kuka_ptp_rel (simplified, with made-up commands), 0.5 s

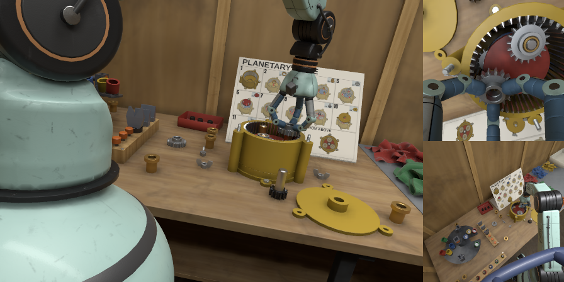R joints 39 38 86 7 50 -81, 427 -351 124, 0 1 -100, 79 62 0, 24, tips 0 -20 132, 18 10 132, -18 10 132. Torso joints 268. Base. Camera -334 -211 342, 93 7 -35, 12 -99 12

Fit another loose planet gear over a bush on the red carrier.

PTP_REL {A1 0.07, A2 0.66, A3 -0.07, A4 0.07, A5 -0.57, A6 -0.17}
GRIP(9.1)
